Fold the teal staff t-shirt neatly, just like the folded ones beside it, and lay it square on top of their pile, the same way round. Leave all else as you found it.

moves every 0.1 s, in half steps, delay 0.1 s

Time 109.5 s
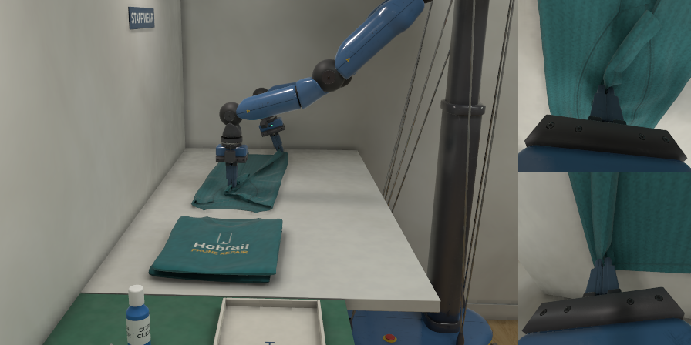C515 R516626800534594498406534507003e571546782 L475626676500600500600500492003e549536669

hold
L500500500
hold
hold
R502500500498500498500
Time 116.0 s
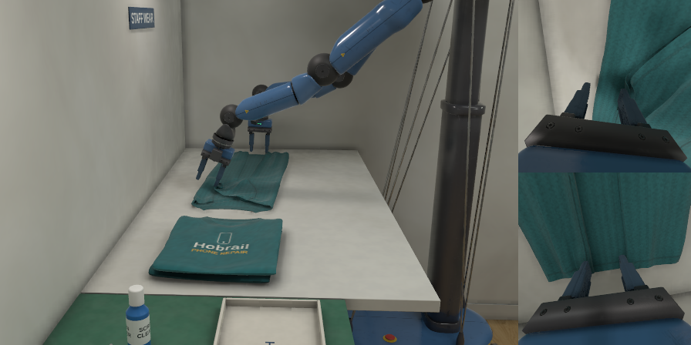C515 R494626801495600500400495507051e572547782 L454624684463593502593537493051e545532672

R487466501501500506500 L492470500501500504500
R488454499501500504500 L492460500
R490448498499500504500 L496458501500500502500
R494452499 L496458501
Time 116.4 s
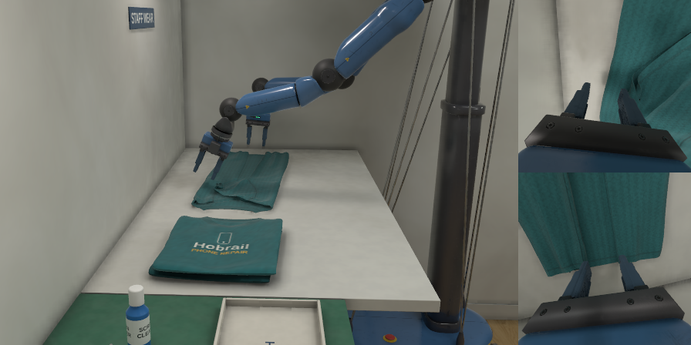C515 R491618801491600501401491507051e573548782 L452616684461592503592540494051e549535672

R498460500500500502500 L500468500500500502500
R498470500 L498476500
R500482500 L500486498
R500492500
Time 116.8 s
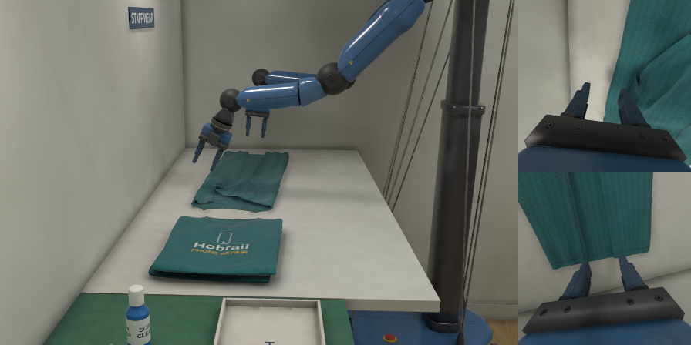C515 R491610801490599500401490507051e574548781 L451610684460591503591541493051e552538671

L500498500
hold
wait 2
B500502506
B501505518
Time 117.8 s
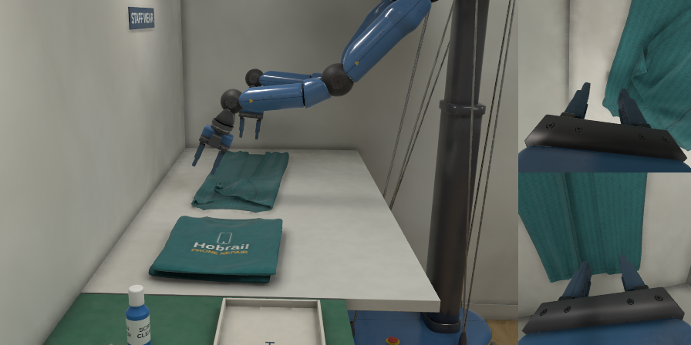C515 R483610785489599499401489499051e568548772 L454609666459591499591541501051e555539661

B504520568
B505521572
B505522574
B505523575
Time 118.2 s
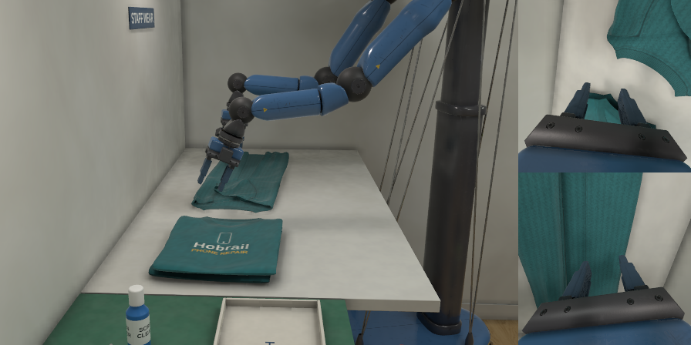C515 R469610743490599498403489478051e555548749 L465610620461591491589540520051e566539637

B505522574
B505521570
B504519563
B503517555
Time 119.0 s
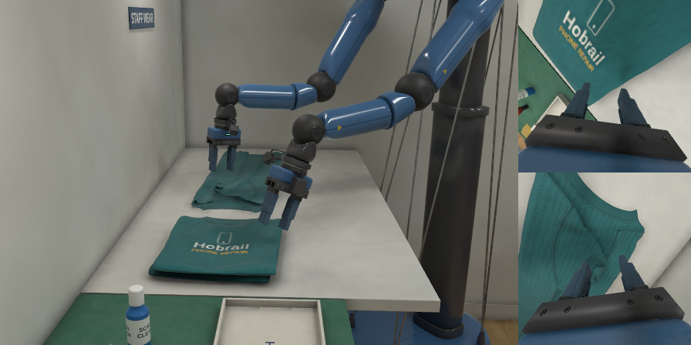C515 R468609665491599494417489445051e546548701 L509610548466591477576541551051e596539600

hold
hold
hold
hold
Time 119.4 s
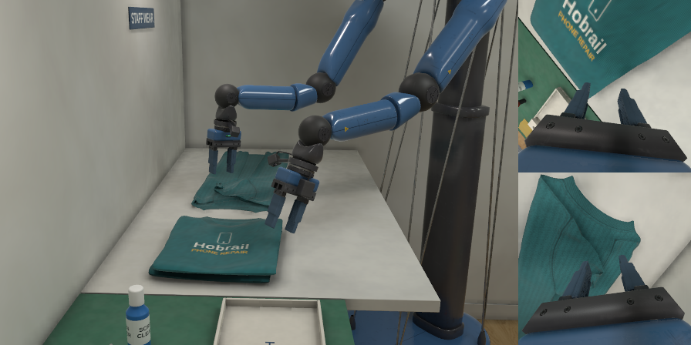C515 R468610661491599494418489443051e546548699 L511610546467591477575541552051e598539599

hold
hold
hold
hold
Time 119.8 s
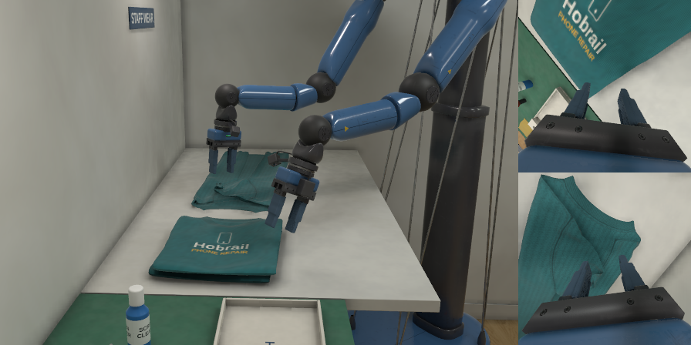C515 R468610661491599494418489443051e546548699 L511610545467591477575541552051e598539599

hold
R500498500500500500497 L501498504500502500497
R499498498500498500500 L501498507499504498500
R499496498500496500500 L500496513500508497500
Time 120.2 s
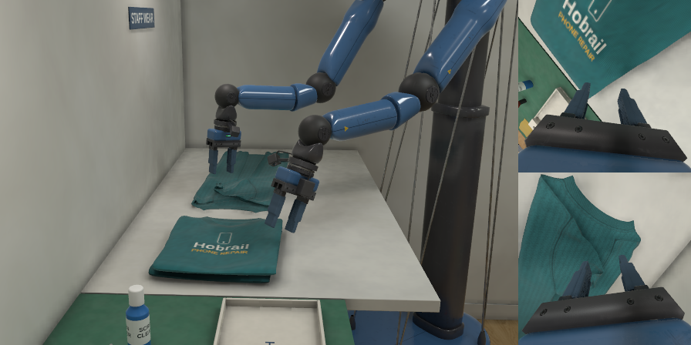C515 R468610661491599494418489443051e546548699 L511610546467591477575541552051e598539599

R497496497500496500500 L499494518499510496500
R495494497502494499500 L500494526498514494500
R495492497502492499500 L501492533498520494500
R493492495500490500500 L499490540498524491500
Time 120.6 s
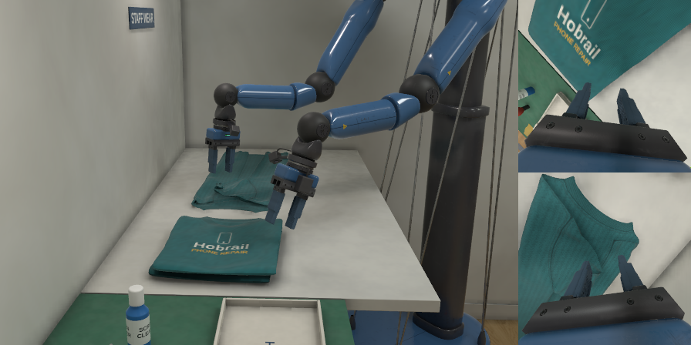C515 R467609661492599494420490440048e545548698 L511609550468592478580539545048e599540601

R492490493500488500500 L498488545497526490500
R491488492502488499500 L499486550497530490500
R491488492503488500500 L500488554496532488500
R491488492503486500500 L498488555497532487500
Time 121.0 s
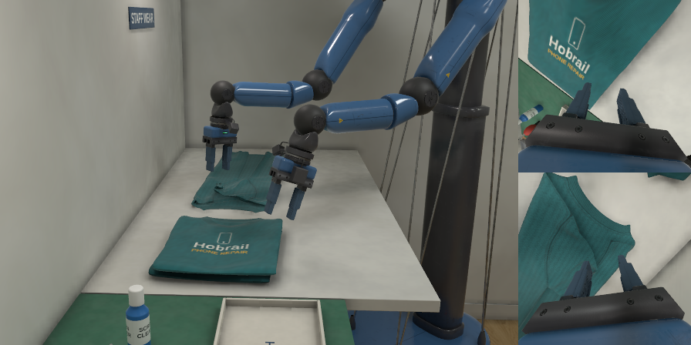C515 R466607659493600494426491434048e542546697 L511606559471594482590533527048e599542605

R491488492502486499500 L497486554497532487500
R491490492502486499500 L497486554496534488500
R491490492502486499500 L498488555496534488500
R492488493502486499500 L498488555498532488500
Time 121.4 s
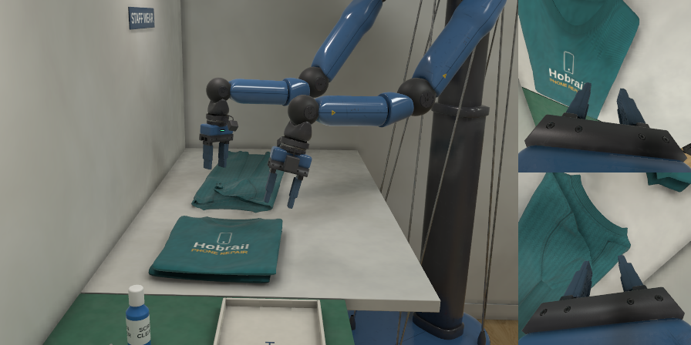C515 R463604657494600495433492426048e539543695 L510603571476596486597525502048e599543609

R492488493502486499500 L497488554498532488500
R491488492502486499500 L496490552497532487500
R492490493502486499500 L494490553496534488500
R492490493503486500500 L497488554496534488500
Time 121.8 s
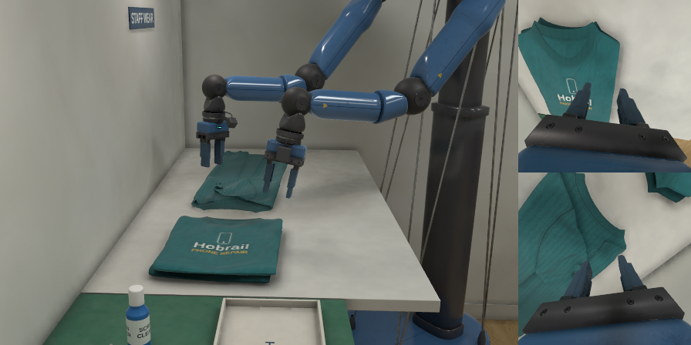C515 R461602656495600496441494419048e536541693 L510601583482598489596516477048e597543613

R492490493503486500500 L497488554497532487500
R493490495502486499500 L494490553498532488500
R493490495500486500500 L494492553498534491500
R493490495500486500500 L496492552499534493500
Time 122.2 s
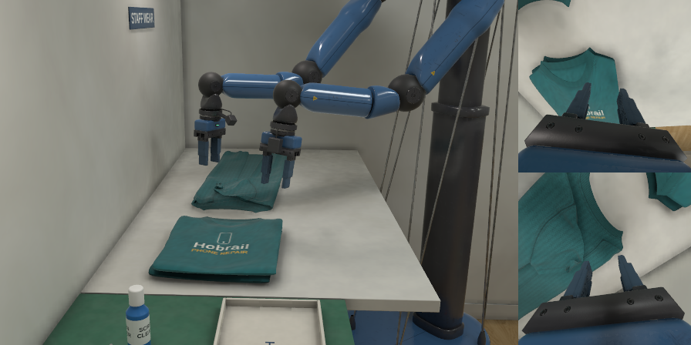C515 R460600654496600497451495413048e534538691 L509599595488599490588506453048e594541618

R494490492502486499500 L493490552501534494500
R494490492502488499500 L492490553502534496500
R493490495502488499500 L493492552502536496500
R493490495502486499500 L493492552502536496500
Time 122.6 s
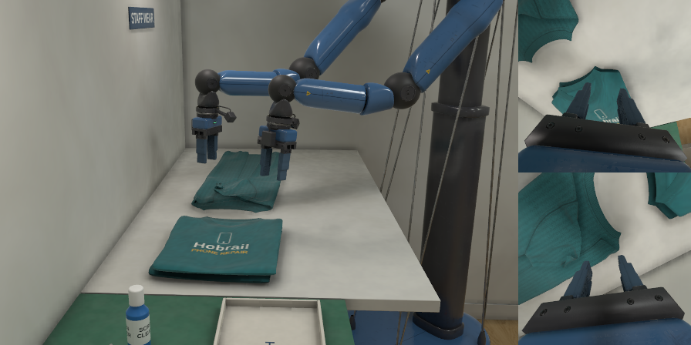C515 R458598653497600497460496408048e531536690 L507597607490599493573502431048e592540622

R493490495500486500500 L492492553501534494500
R495492494500486500500 L492492553501534494500
R495492494502488499500 L492492553501534494500
R495490494502488499500 L492492553502534496500
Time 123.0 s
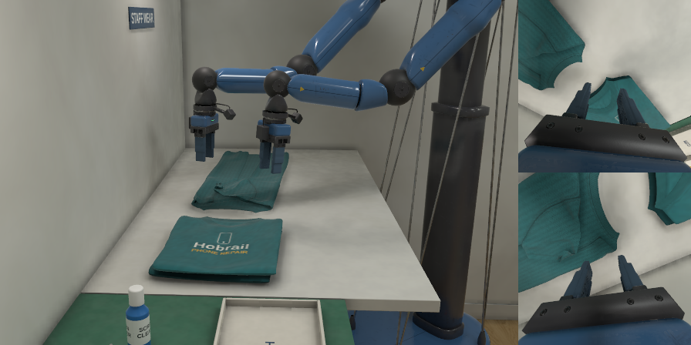C515 R457596652498600498470497405048e529533689 L505595619493600496552500414048e590539626

R493490495502486499500 L492494553502536496500
R496492495502486499500 L492494550501536494500
R496492495502486499500 L491492549501534494500
R496492495500488500500 L492494548502532496500
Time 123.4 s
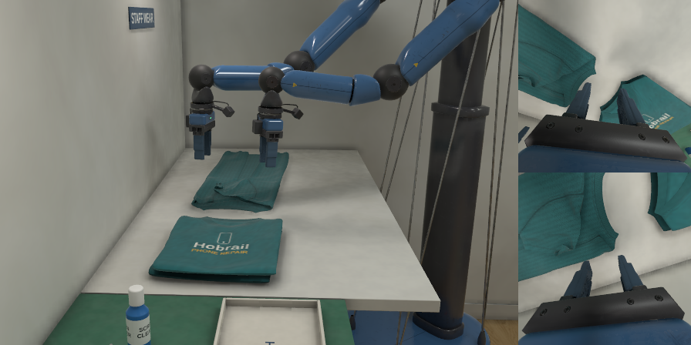C515 R456595650499600499480499402048e527531687 L503594630496600498527500404048e586535630

R496492495500490500500 L491494543500528497500
R497494497502490499500 L492496538500524497500
R497494497502492499500 L492496532500522497500
R497496497500494500500 L496498527500518497500
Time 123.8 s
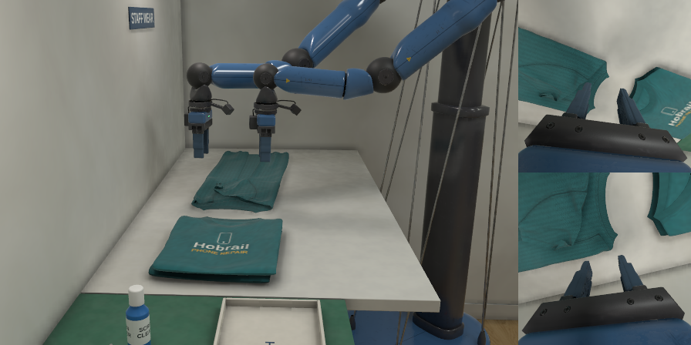C515 R455593650500600500488500401048e526528686 L501593640498600499505499400048e582531634

R499498498500494500500 L498496520502514499500
R500498500 L499498511502508499500
L498498507500504500500
R502498499
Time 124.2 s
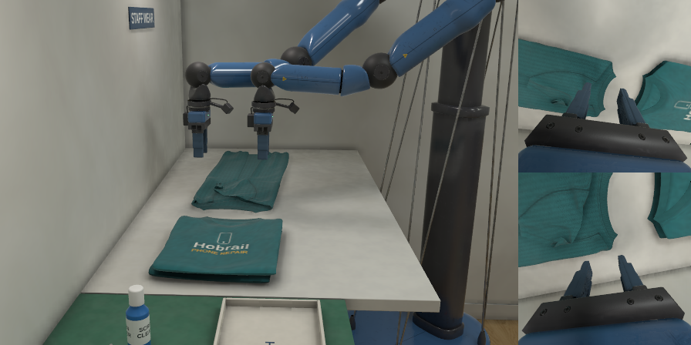C515 R454593649500600500492500400048e525527686 L501592644500600500494500400048e580529636

hold
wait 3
L501500502
R500506500e500508500 L501508502e500508500
R500520500e500522500 L500520500e500520500
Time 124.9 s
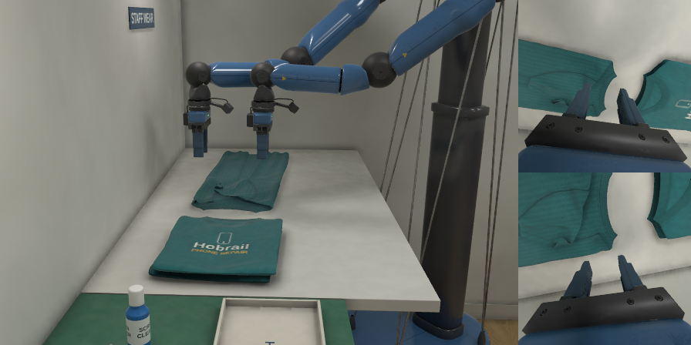C515 R454592649500600500492500400048e525528686 L500592645500600500493500400048e580528637

R500534500e500536500 L500534500e500534500
R500546500e500542500 L500546500e500540500
R500552500e500542500 L500552500e500540500
R500548500e500540500 L500548500e499538498
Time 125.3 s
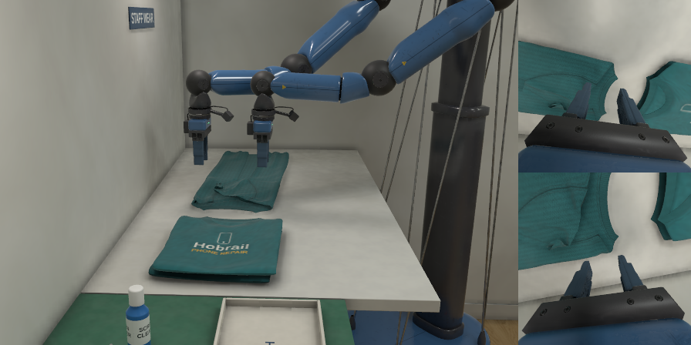C515 R454600649500600500492500400048e525534686 L501600645500600500493500400048e580535637

R500540500e500540500 L500540500e500538500
R500536500e500540500 L500536500e500540500
R501536502e500542500 L500536500e500542500
R500540500e500542500 L500540500e500542500
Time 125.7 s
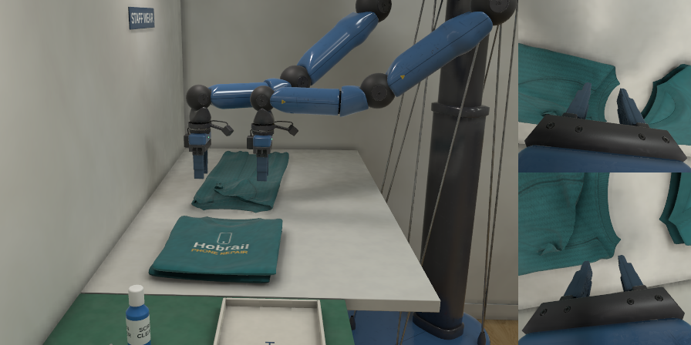C515 R454610649500600500492500400048e525543686 L500610645500600500493500400048e580544637

R500542500e500542500 L500540500e500542500
R500540500e502542499 L500542500e500542500
R500536500e503544500 L500536500e500542500
R501526502e503542500 L503524500e502540499
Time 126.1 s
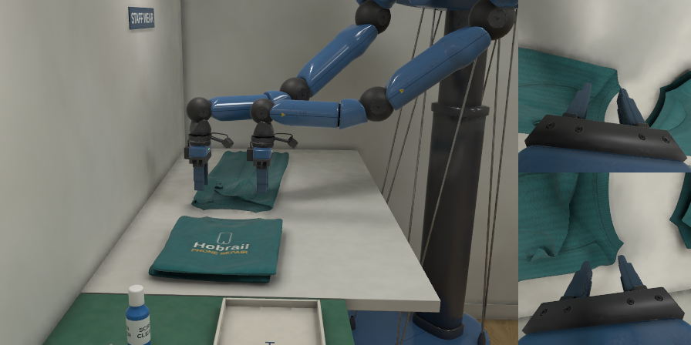C515 R454619649500600500492500400048e525552686 L500619645500600500493500400048e580553637

Re503524500 L503510500e502522499
R500500500
hold
hold
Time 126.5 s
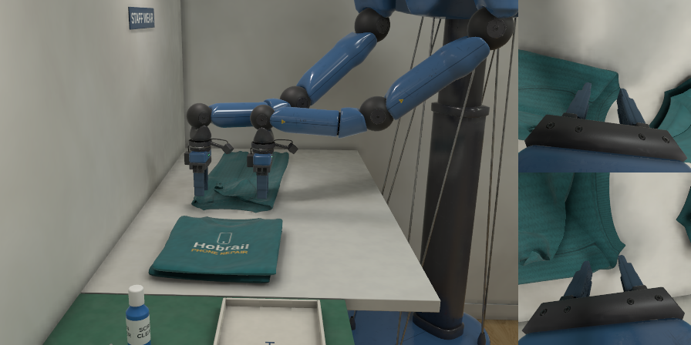C515 R454622649500600500492500400048e525558686 L500622645500600500493500400048e580558637

hold
R500502500 L500502500
R503506500501498502500 L500506500
R503510500 L500510500502502499500
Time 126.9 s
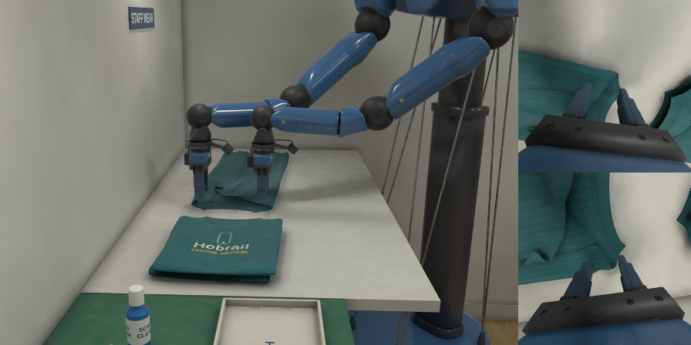C515 R454623649500600500492500400048e525557686 L500623645500600500493500400048e580558637

R501514502502500499500 L501514502
R501518502503500500500 L500518503503500500500
R503522503503500500500 L501522502
R504524505503500500500 L500524500503500500500
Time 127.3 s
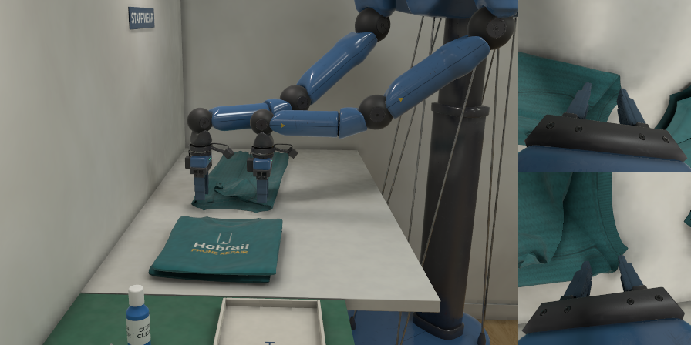C515 R455626649500600502493502400048e525557685 L500626645500600501493501400048e579558637

R503522503503500500500 L501524502503500500500
R503520500 L501520502503500500500
R501514502503500500500 L501514502
R501510502 L500510500
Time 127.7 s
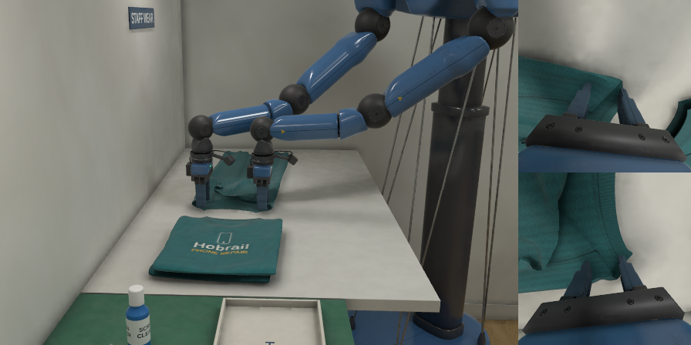C515 R455631650500600503493503400048e524556685 L501631645500600503493503400048e579557636

L500506500
R501506502 L500506500502500499500
hold
hold
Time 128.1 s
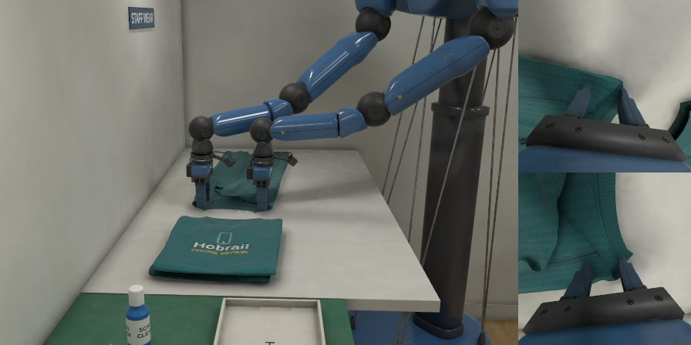C515 R455631650499600504493504400048e524555684 L500631645501600504493504400048e578555636

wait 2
R501506504502500499494 L503506503500500500494
R502506506502500499490 L502506506500500500490
R502506509 L501506507
R500506510502500499490 L501506507502500499490
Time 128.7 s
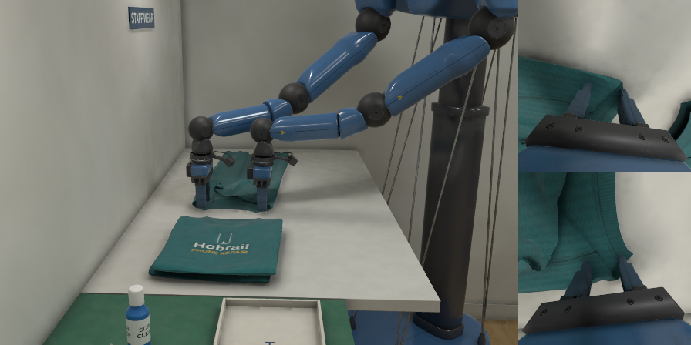C515 R455631650500600504493504400048e524555684 L501632646500600504493504400048e578556636

R500506510502500499490 L502506509502500499490
R501506507503500500490 L502506506502500499490
R502506509 L502506506
R502506509503500500490 L502506506502500499494
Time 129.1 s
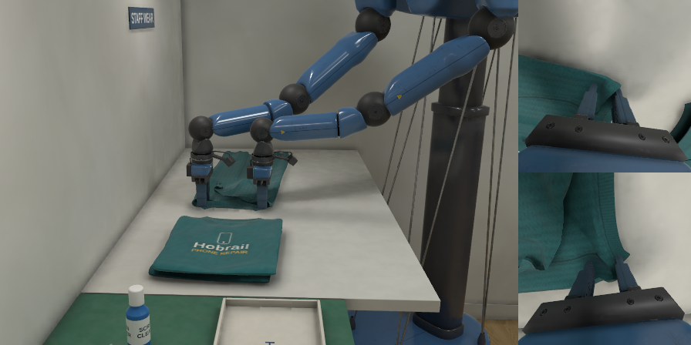C515 R455631652500600505493505400038e524556685 L500631647500600505493505400029e578555637

R502506509503500497500 L502506506503500500500
R502506509503500497500 L502506506503500500494
R502506509504500499500 L503506507503502497500
R500506510506500501500 L503506507503502497495
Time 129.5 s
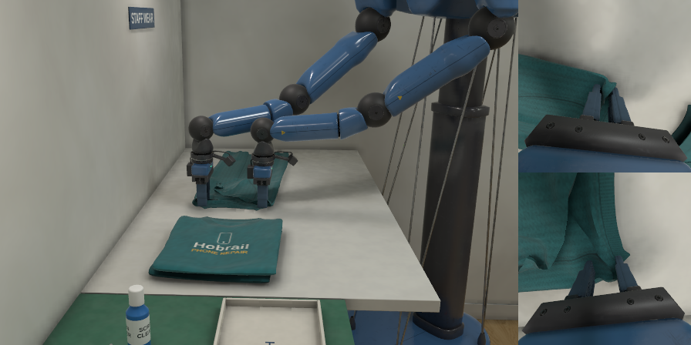C515 R455631653500600506493506400038e524556685 L500631648500600507493507400018e578556637

R500506510506500501500 L502506506504500499500
R502506509504500499490 L502506506504500499493
R502506509504500499490 L503506507503500497493
R502506509504500499490 L503506507
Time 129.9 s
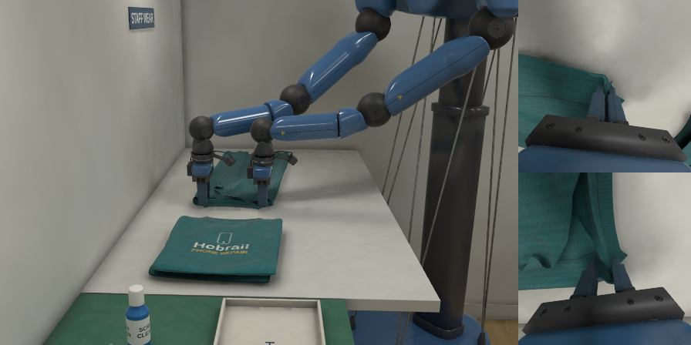C515 R455631654500600509493509401029e525556685 L501631650500600510492510401007e578556636

R501506507
R501506504502500499490
R501506504500500500490
R501506502500500500495
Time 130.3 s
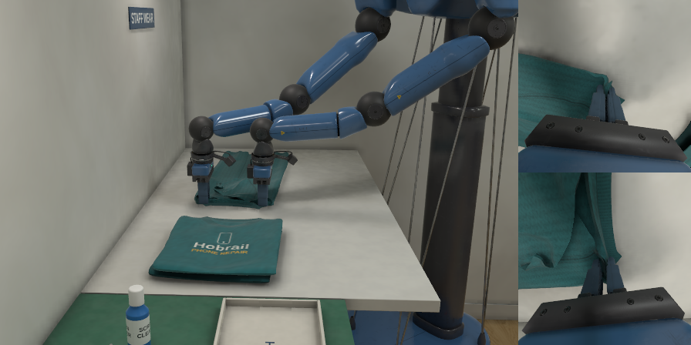C515 R455631655500599510493510401011e524556685 L501631650501599510492510401007e578555637

R501506502502500499495
R501506502502500499495
hold
hold
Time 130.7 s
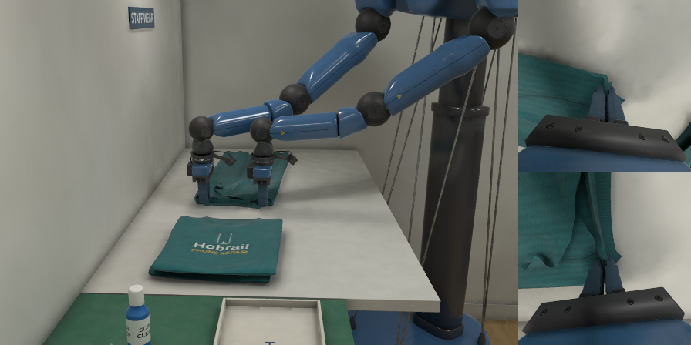C515 R455631655500599511493511401007e524556685 L501631650501599510492510401007e578555637

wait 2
R501504502 L503504500
R501500502499500498500 L503498500
R502492499497500500500 L504492499
R502482496 L503482497497500500500
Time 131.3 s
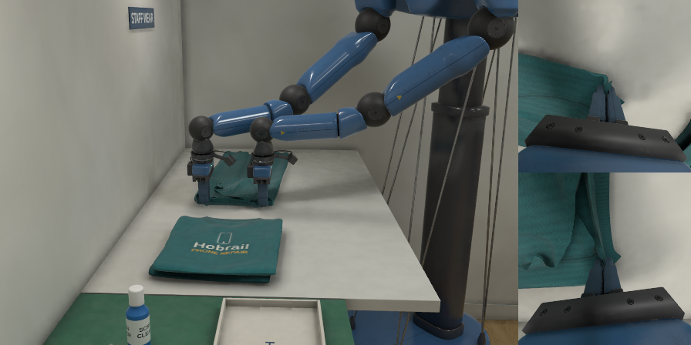C515 R456631655501599510493510401007e525557685 L501631650501599510492510401007e578556637

R501472492497500500500 L502472493
R501464489496500501500 L502466490497500500500
R501458486496500501500 L503460485496500501500
R502454480494500499500 L501454482493500501500
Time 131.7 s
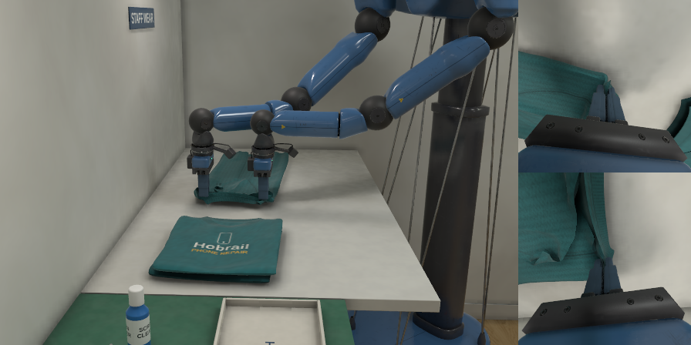C515 R456624653500600508493508401007e526558686 L501624649501600508492508401007e580558636

R500448472490500500500 L500448474490500500500
R499444467486500501500 L500446469487500500500
R501444460483500501500 L501446460483500501500
R502444455480500501500 L503444453478500502500
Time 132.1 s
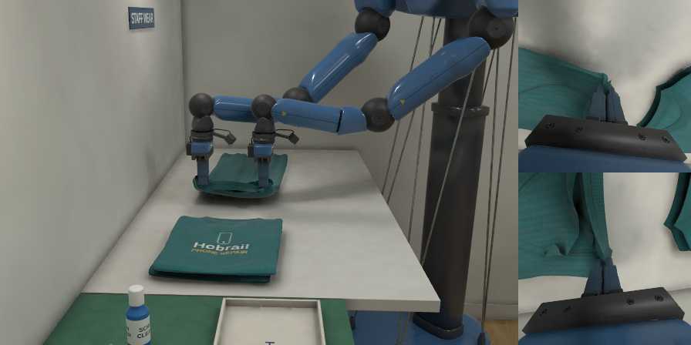C515 R456613647500600499493499400007e527559685 L501613642500600500492500400007e581559636

R502446449478500502500 L502446449477500500500
R503446446478500502500 L503448446477500500500
R502448445477500500500 L500448443478500502500
R500450443477500500500 L500448443478500502500
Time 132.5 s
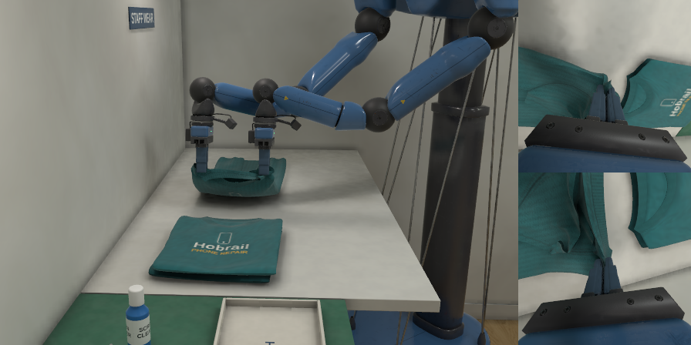C515 R456601635498599483493483402007e526557684 L501601631498599483492483402007e581559635

R500450443478500502500 L500448443477500500500
R500450443478500502500 L502450445477500500500
R502450445478500502500 L500452443478500502500
R500450443477500500500 L499452442478500502500
